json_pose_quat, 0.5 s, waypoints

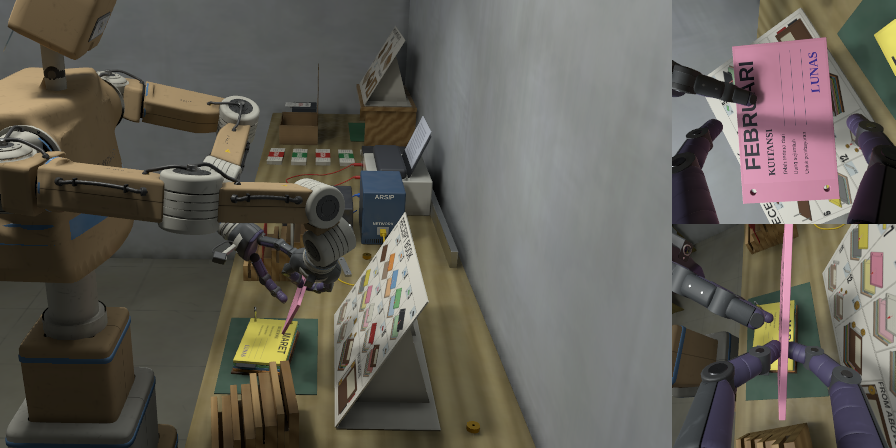R 480 -89 213, -18 70 -69, 94 -9 -34, 0, tips 0 -8 145, 0 7 144. L 449 -38 201, 74 -45 -49, -28 47 -84, 119, tips 0 68 146, 0 -67 146. Base. Camera 510 -1379 859, 2 93 -37, 100 -1 2
{"right": {"position": [0.480, -0.089, 0.213], "rotation": [0.359, -0.722, -0.569, -0.159], "gripper": 0.000, "thumb": [0.000, -0.008, 0.145], "index": [0.000, 0.007, 0.144]}, "left": {"position": [0.449, -0.038, 0.201], "rotation": [0.302, -0.324, 0.801, -0.403], "gripper": 0.119, "thumb": [0.000, 0.068, 0.146], "index": [0.000, -0.067, 0.146]}, "base": [0.000, 0.000, 0.000]}

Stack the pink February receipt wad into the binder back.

{"right": {"position": [0.480, -0.089, 0.214], "rotation": [0.360, -0.722, -0.569, -0.159], "thumb": [0.000, 0.021, 0.126], "index": [0.000, -0.032, 0.116]}, "left": {"position": [0.470, -0.042, 0.192], "rotation": [0.292, -0.344, 0.794, -0.407], "thumb": [0.000, 0.067, 0.146], "index": [0.000, -0.068, 0.147]}}
